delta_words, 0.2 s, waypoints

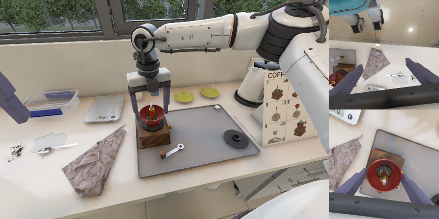R -49 333 377, 0 100 0, 93 0 37, 102. L -291 135 125, 0 100 0, -91 0 -41, 128. Base. Camera 466, 0 64 77, 100 0 0

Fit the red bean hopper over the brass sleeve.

R down 1 tipaway 0 open 12 L right 0 B500500500
